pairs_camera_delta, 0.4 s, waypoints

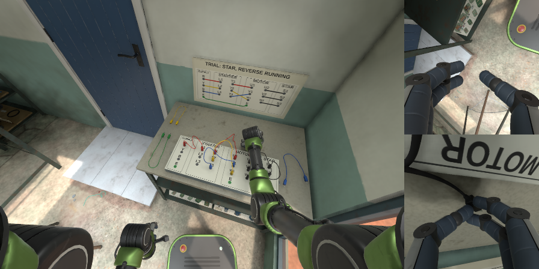R 273 62 1008, -17 26 95, -99 -7 -16, 0, tips 0 -6 142, 12 10 146, -12 -2 141. L -221 448 733, -7 20 98, 16 97 -19, 21, tips 0 20 145, 12 -19 147, -12 -19 147. Base. Head 0 53. Camera 1660, 0 -60 -80

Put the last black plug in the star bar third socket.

R: position x=+39 y=-35 z=-84 rotation rx=-5.9 ry=-10.8 rz=-23.6 thumb thumb_x=+0 thumb_y=+13 thumb_z=-6 index index_x=+0 index_y=-15 index_z=-6 middle middle_x=+0 middle_y=-3 middle_z=-1 | L: position x=+0 y=+0 z=+0 grip=-1 thumb thumb_x=+0 thumb_y=+0 thumb_z=+0 index index_x=+0 index_y=+0 index_z=+0 middle middle_x=+0 middle_y=-1 middle_z=+0 | base forward=+0 left=+0 turn_left=+0.0
